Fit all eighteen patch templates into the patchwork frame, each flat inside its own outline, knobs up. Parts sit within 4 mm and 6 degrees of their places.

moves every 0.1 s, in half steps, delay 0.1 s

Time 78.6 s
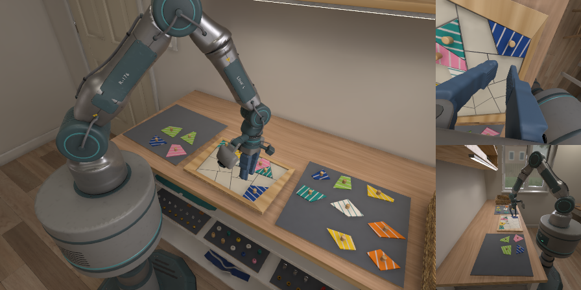C537 R520668420490599487434484427022e475526413

R414498602501540502500
R414500602501540502500
R414498602503540500500
R417498602504540502500
R417498602504540502500
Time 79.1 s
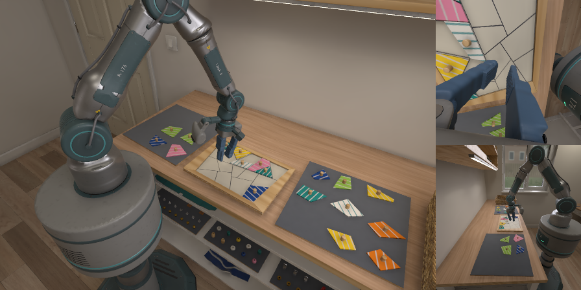C537 R497668449486599492411484457022e463522429

R415498603504540502500
R415498603503540500500
R415498603503540500500
R415498603504540502500
R415498603504540502500
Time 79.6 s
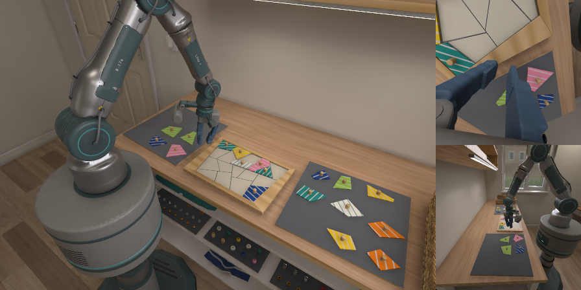C537 R478668472485599496402485487022e454521440

R417498602504540502500
R417498602502540503500
R415498603502540503500
R419498601503540500500
R424500594503540500500
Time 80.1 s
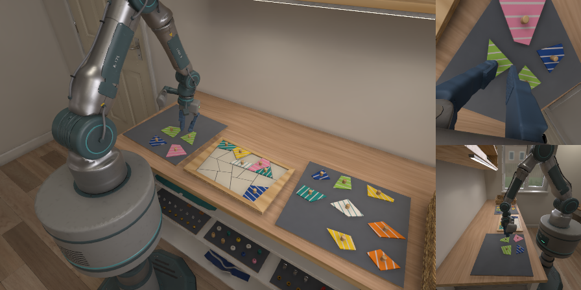C537 R457668498485599502404484522022e442522452

R435504580503540500500
R449510565504538502500
R465514547504532502500
R481516527503522500500
R490512513503514500500
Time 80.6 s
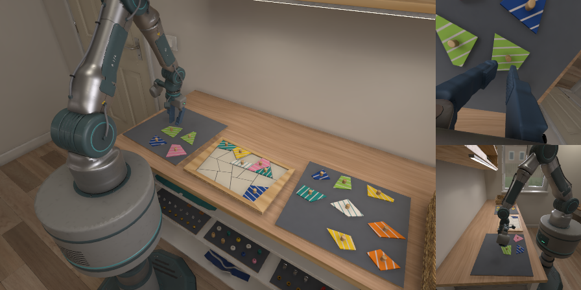C537 R443671515487599508416485552022e432526462

hold
hold
hold
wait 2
R500498497
R502500496
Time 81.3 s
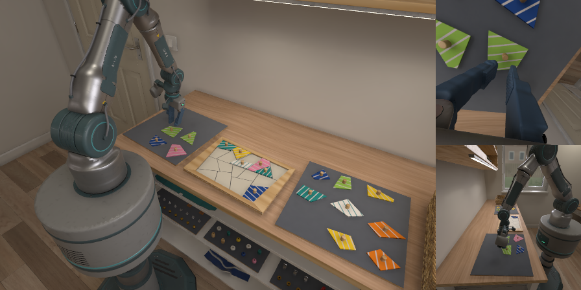C537 R442672516487599509417484554022e432527463

hold
hold
hold
R493508490
R487522483
R484532479
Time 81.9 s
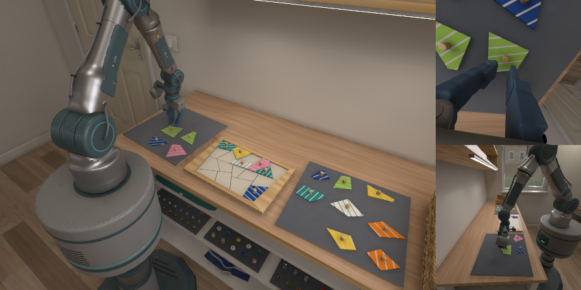C537 R441674514487599509418484554022e432528463

R487534483
R492526486
R495514491
R499504498500500500500
R499500498
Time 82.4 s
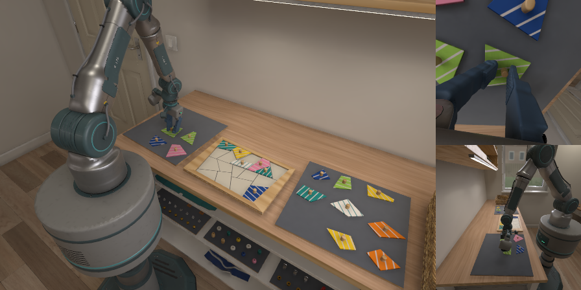C537 R440680512487599509417484554022e433530466

hold
R499500498500500500488
hold
hold
hold
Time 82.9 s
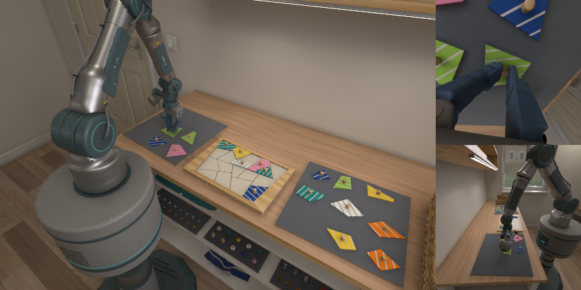C537 R440680512487599509417484554012e433530466

hold
R499500498500500500497
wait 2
R499490498
R500480497500498500500
R507462490500494500500
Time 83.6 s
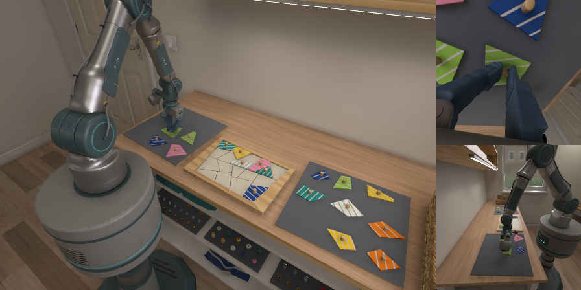C537 R440679512486599509417484554012e433529465

R517452477500486500500
R536452452500474500500
R555462430500464500500
R570478413500456500500
R575492404497452500500
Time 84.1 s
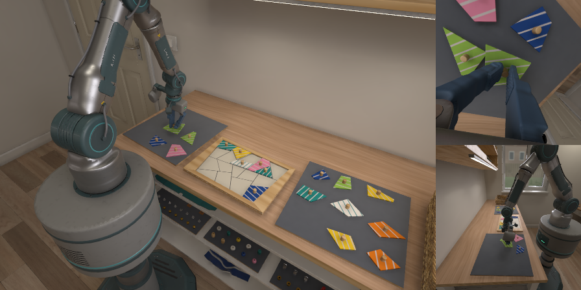C537 R448669501485599506408484536012e438522454

R580498401497452500500
R580498401499452498500
R580498401499450498500
R577500400498450497500
R577500400496452498500
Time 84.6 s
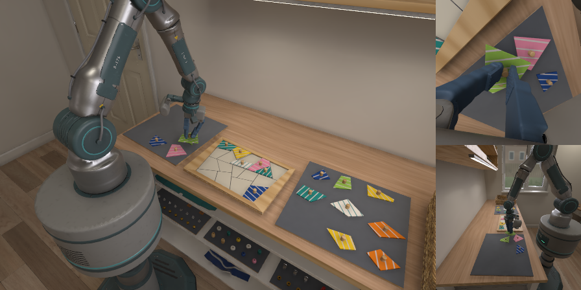C537 R469669477483599500402483493012e450520443

R580500401497452500500
R580500401499450498500
R580500401498450497500
R578498402498452497500
R578498402496452498500
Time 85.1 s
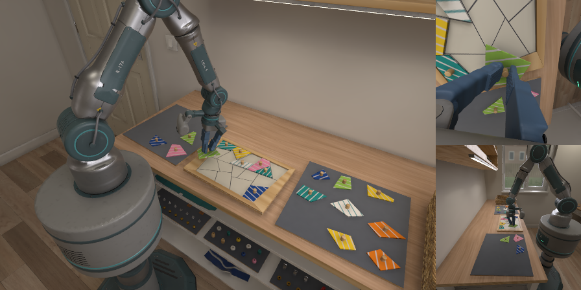C537 R487669455485599494412483456012e460521433

R580498401496452498500
R578498402498450497500
R576500406498450497500
R570504413498452497500
R559510429497460500500
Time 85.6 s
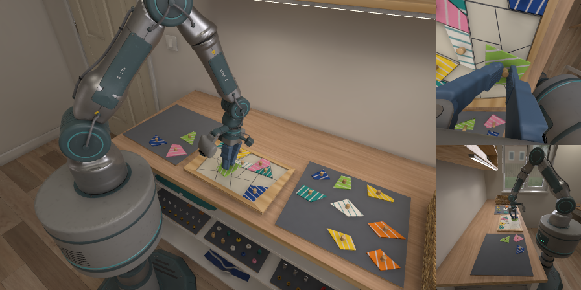C537 R509669428489599488441484421012e470524418

R544516446497468500500
R527518466498480497500
R511516484498490497500
R502508496
hold
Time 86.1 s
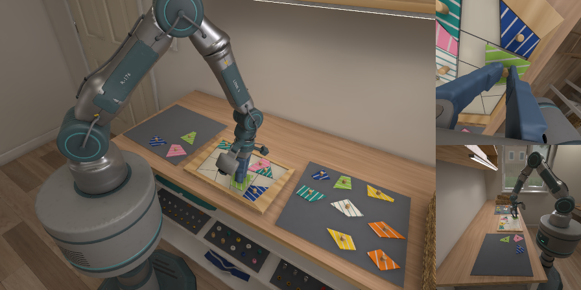C537 R517673418492599485458483411012e475527415

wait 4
R497498500
hold
hold
R494510499
R494522499
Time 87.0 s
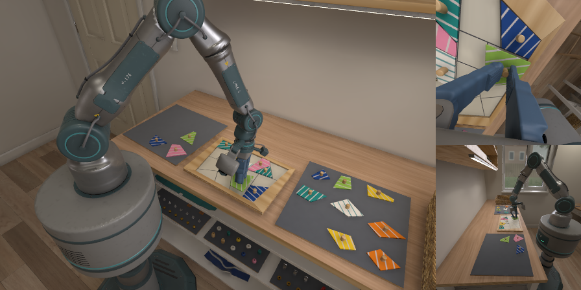C537 R518674418493598484459483411012e476527416

R494524499
R496516498
R496510495
R496506495
R496502495
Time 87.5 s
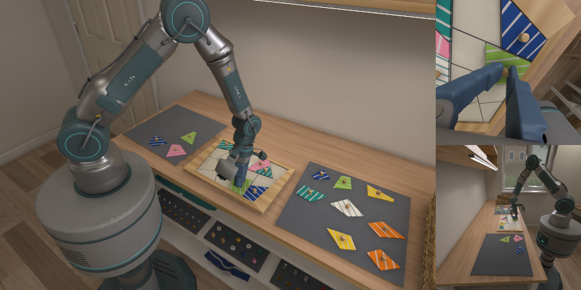C537 R517679418493598484459483411012e478530416

hold
hold
R497498500
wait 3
R499498498500500500505
hold
hold
R497498500
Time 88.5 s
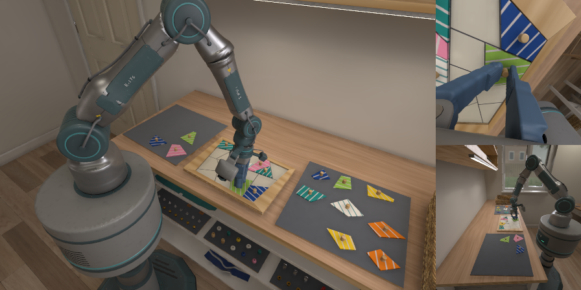C537 R517679418492598484459483411017e479531416

R496496498
R495490496
R495480494
R496464495
R496452498502500499505
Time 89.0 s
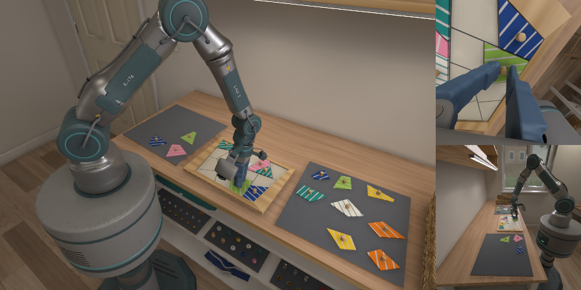C537 R517676417493599484459483411017e476528415

R497446500
R497452500
R500466503
R500480503
hold
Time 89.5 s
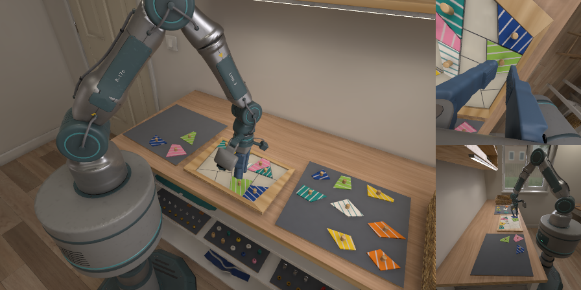C537 R517666418493599485459484410022e470522414

R499496498502500499500
hold
hold
B499499500
B497494500
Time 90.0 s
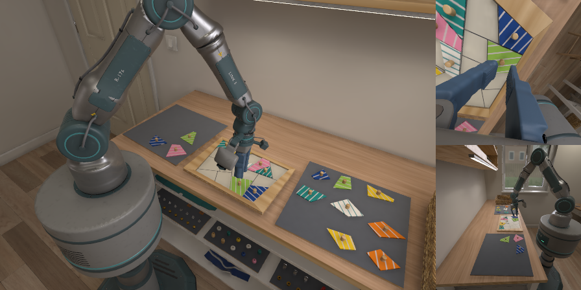C537 R517666418494599486459484410022e470522413

B493485500
B488476500
B483467500
B479459500
B476452499
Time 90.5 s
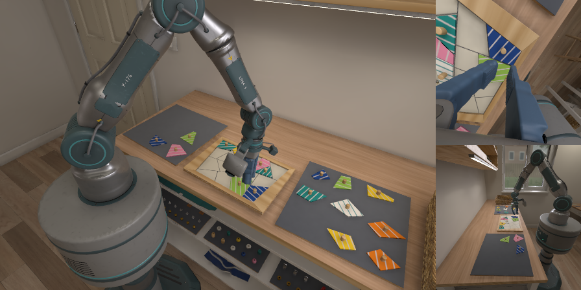C537 R527666406494599486459484410022e480522402

B473446499
B471441499
B469438500
B467436500
B467435499
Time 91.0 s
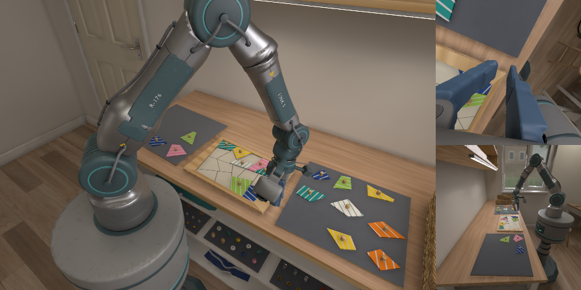C537 R547666384494599486458484410022e497522382

B467435499
B468436499
B469439500
B472444500
B475450500
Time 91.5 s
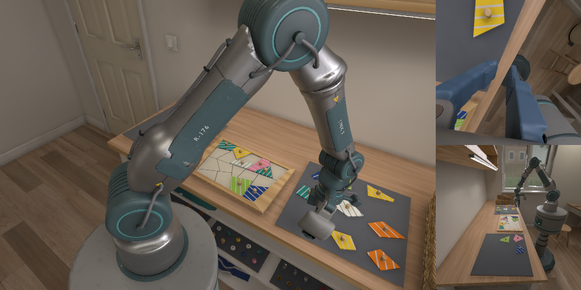C537 R572666354493599486458484411022e525522350

B478457499
B482464499
B486472500
B491481500
B495491500
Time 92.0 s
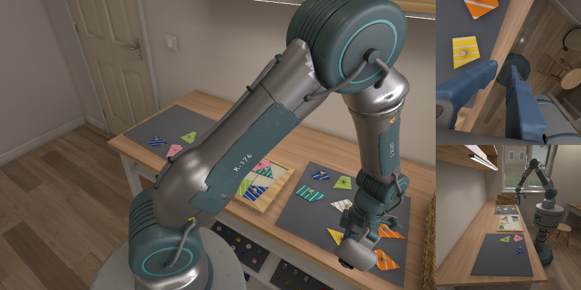C537 R585666339493599486458484411022e538522335

hold
hold
hold
hold
R500498497500510500500
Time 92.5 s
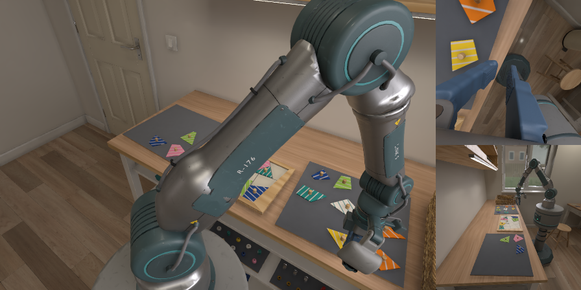C537 R585666339493599486458484411022e538522335

R500498500500522500500
R504498499500542500500
R507498500500560500500
R513496500500570500500
R514496502501574502500
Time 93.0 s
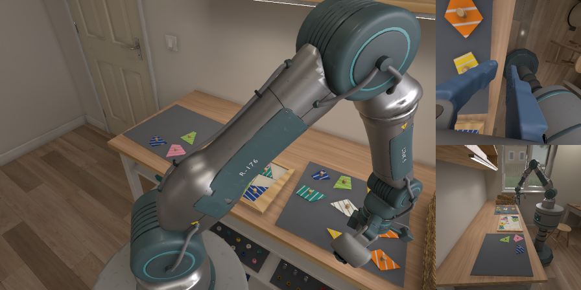C537 R587666339489599488431484430022e540523334

R517496502503574500500
R516498501502574499500
R516498501500574500500
R515498503500574500500
R517498502502574499500
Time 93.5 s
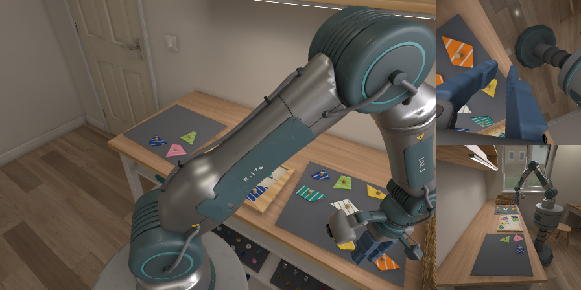C537 R592666340484599499401484495022e544526330

R516498501502576499500
R517496499502576499500
R518496501501574502500
R517498502503574500500
R517498502502574499500
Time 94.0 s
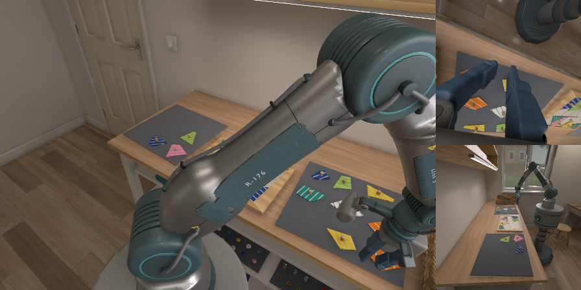C537 R597666340486599509420483557022e546527327

R517500499502574499500
R516504501500574500500
R516508501500574500500
R514508502500574500500
R516504501502574499500
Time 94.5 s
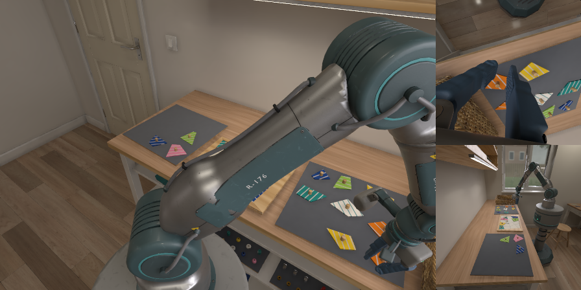C537 R601667341494599515466484593022e546528325

R517500499502574499500
R519498498500576497500
R519498498499576498500
R519498498500574500500
R519498498502574499500
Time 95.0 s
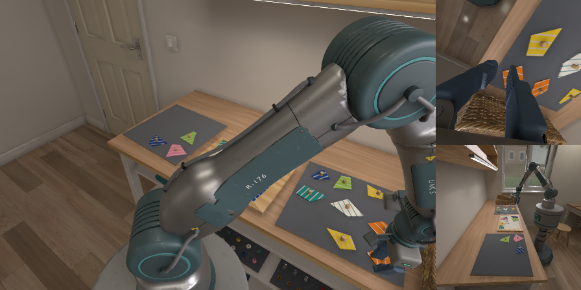C537 R606668341505599515532484594022e546528325

R519498498502574499500
R517498499500574500500
R517500499500576500500
R519502498499576498500
R518502497499576498500
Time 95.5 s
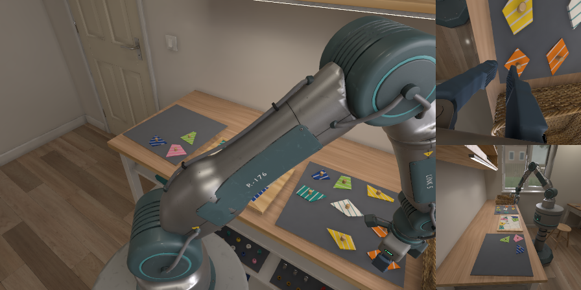C537 R612669341513599509583484553022e546528327

R518502497500574500500
R515504496500574500500
R513506497500576500500
R510506497499574498500
R509506498499568498500
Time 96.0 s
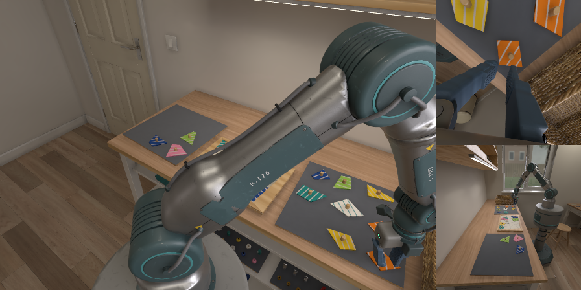C537 R616671340515599499598485491022e548530330

R503504498500552500500
R500502497500534500500
R498500497500516500500
hold
hold
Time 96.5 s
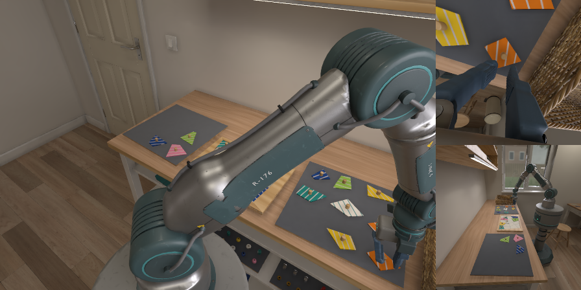C537 R617672340514599493590484459022e550533333

hold
R499508511
R501520522500502500500
R505530526
R506532521
R504524512
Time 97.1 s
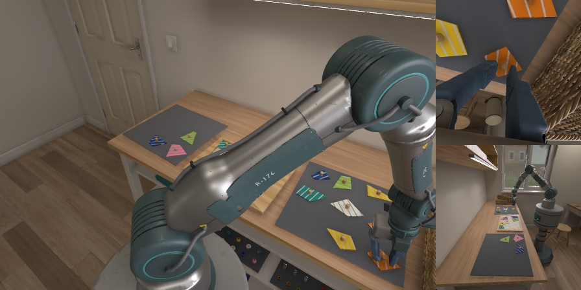C537 R619678344514599493589485458022e553537336

R501514504
R498504501
hold
hold
R497498500502500499488
hold
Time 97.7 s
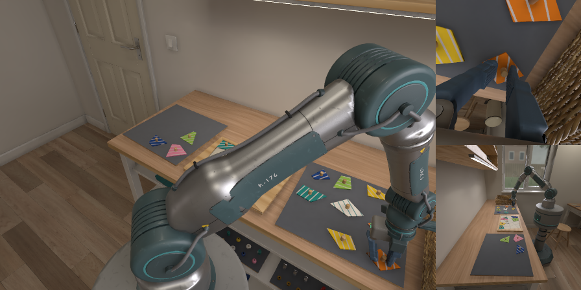C537 R619680345514599493589485458022e554539337

hold
R497498500500500500497
hold
hold
R499490498
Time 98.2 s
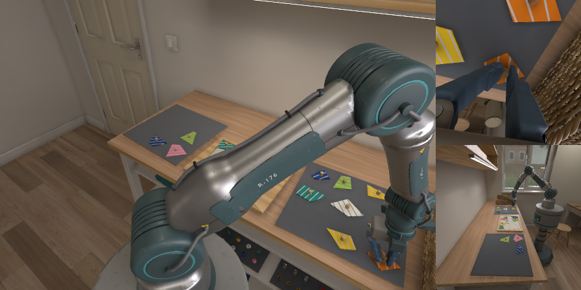C537 R619680345514599493589484458012e554539337

R497478500500498500500
R490462507500492500500
R479450516499482498500
R464452532500462500500
R451462545500444500500
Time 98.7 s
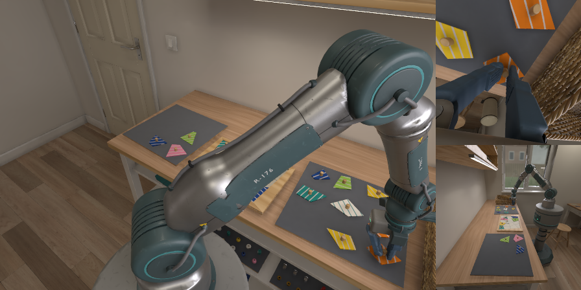C537 R616673347515599494593484466012e550534337

R443478554500432500500
R438488558500428500500
R438496558500426500500
R440498559501426502500
R437498559501426502500
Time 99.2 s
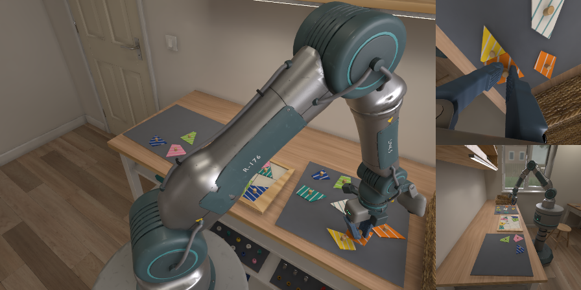C537 R602669362516599504595484527012e541526341

R437498559501426502500
R435498560501426502500
R437498559501426502500
R437496559501426502500
R437496559501426502500
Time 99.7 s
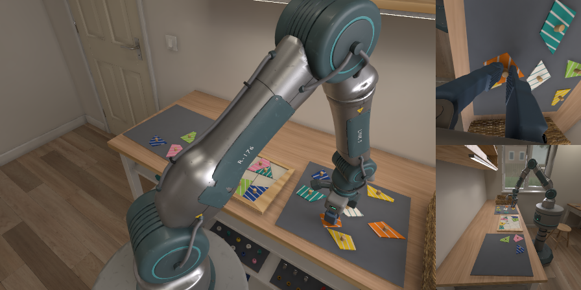C537 R586669377510599512559485579012e536523347

R434498558501426502500
R436498557501426502500
R437498559501426502500
R436498557501426502500
R436498557501426502500
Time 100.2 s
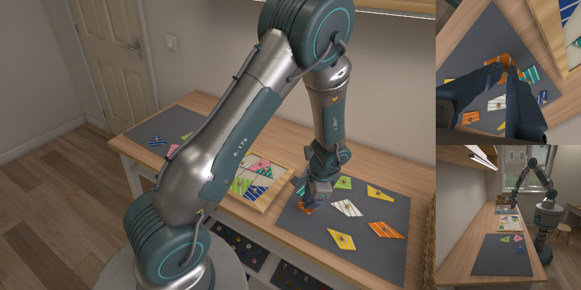C537 R570669392500599515498485599012e530523354

R437496556501426502500
R437496556501428502500
R436498554501428502500
R434498556501426502500
R437498556501426502500
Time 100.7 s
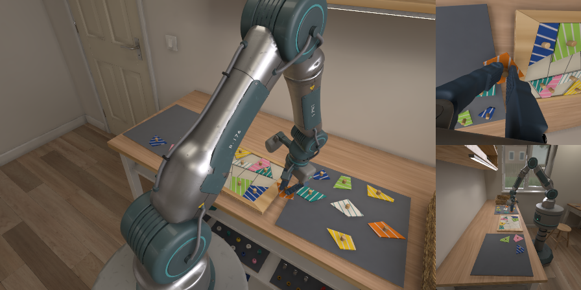C537 R553669408489599511433485572012e523524365

R437496556501426502500
R436498554501426502500
R436498554501426502500
R437498553501428502500
R439498555501428502500
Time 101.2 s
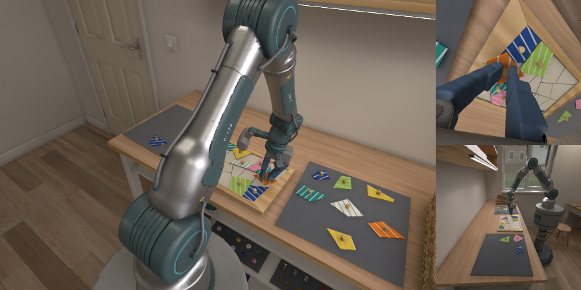C537 R537669422484599502403484515012e516527376

R440502554501430502500
R445510547500438500500
R455516537500452500500
R471518522501472502500
R489516511501488502500
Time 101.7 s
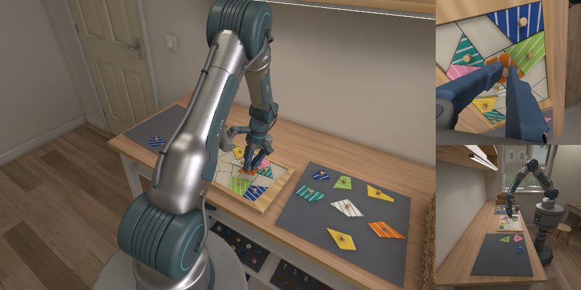C537 R525672433484599494407483468012e509532385

hold
R499502498
hold
hold
hold
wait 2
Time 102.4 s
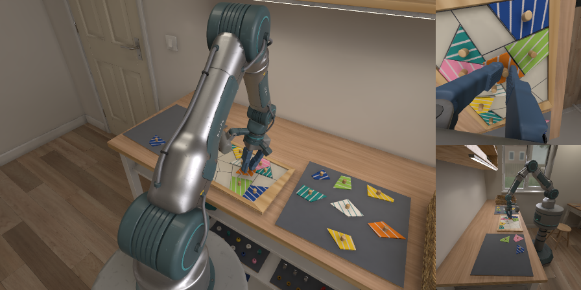C537 R525674433484598494407483467012e509533386

R500496497
hold
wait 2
R500512497
R502522496502498499500
R502524496
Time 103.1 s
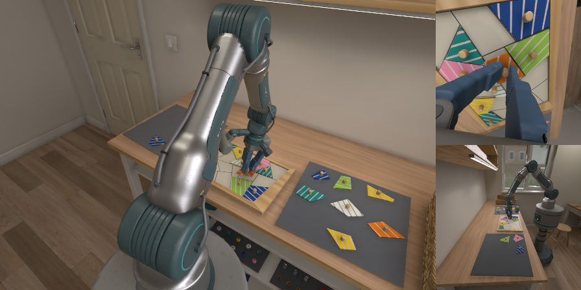C537 R525676433484599494407483466012e510534387

R500518497
R502512496
R505506496
R505502496
hold
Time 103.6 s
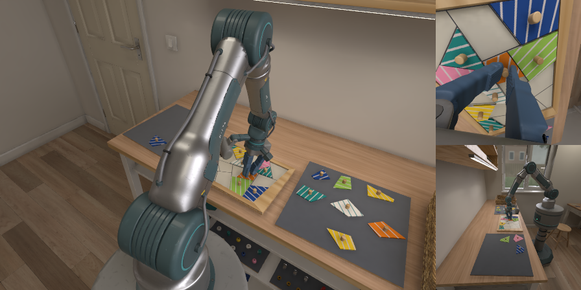C537 R526679432484599494407483466012e511536388

hold
hold
R500500497500500500505
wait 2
R499500498
R498496497
R496486498
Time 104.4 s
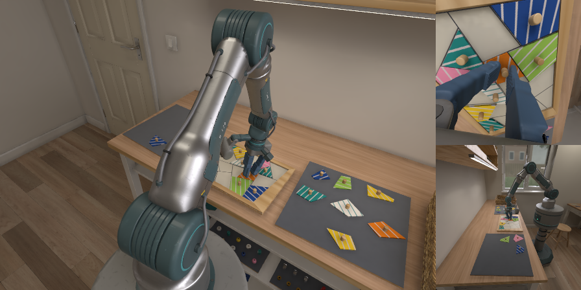C537 R526679432484599494407483466017e511536388

R498470497500502500500
R505452494500504500500
R529446485500514500505
R562454472500530500500
R591472460500544500500
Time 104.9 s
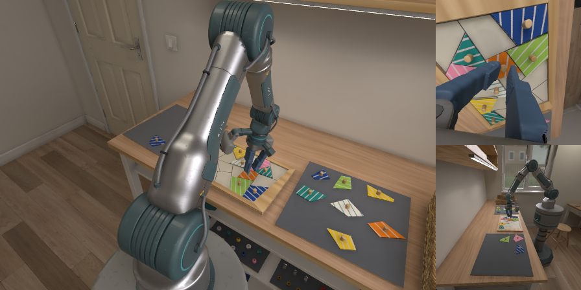C537 R530670431484599495405483472017e512530382

R607486455500552500500
R612494452500556500500
R613498451499556498500
R613498451499556498500
R613498453499556498500
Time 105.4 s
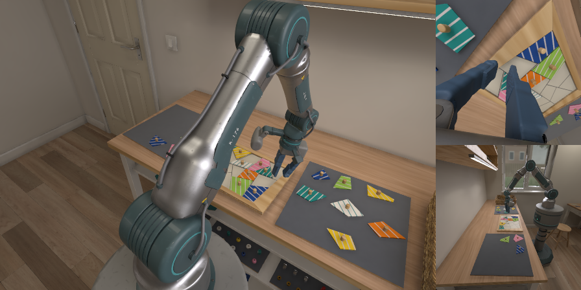C537 R555668421483599502402483514022e525530373

R613498453499558498500
R615498452500558497500
R615496452500556497500
R612496452500556497500
R609498454499556498500
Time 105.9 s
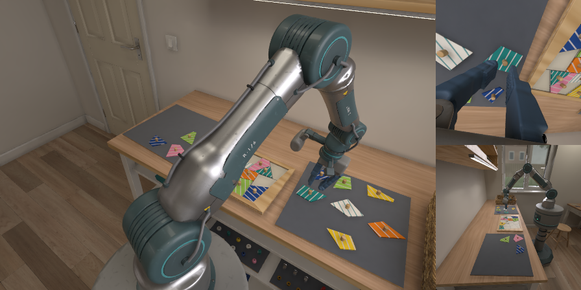C537 R585668409486599510422483560022e539535364

R604500455499556498500
R593504461500556497500
R574510468500554497500
R550512479500546497500
R527514489500532497500
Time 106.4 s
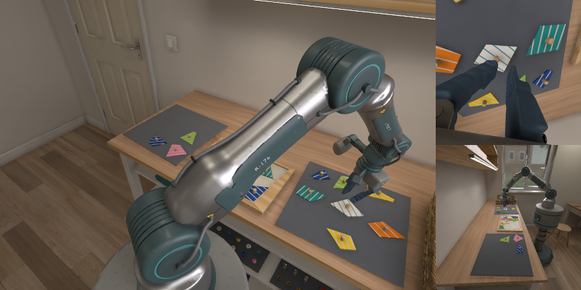C537 R610669398492599515460483590022e550543356

R511510494500518497500
hold
R499498498
hold
hold
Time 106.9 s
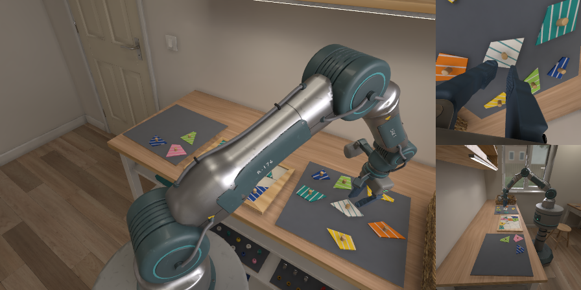C537 R614672397496599516475484595022e552545355

hold
hold
R496496501
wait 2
R496498498
hold
R496500498
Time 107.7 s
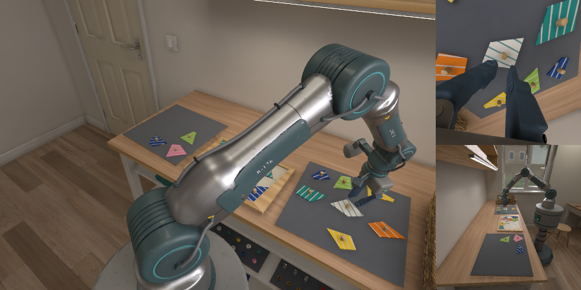C537 R614672397496599516475484595022e552544355

R488508494
R480522490
R474532490
R475534491
R484524495
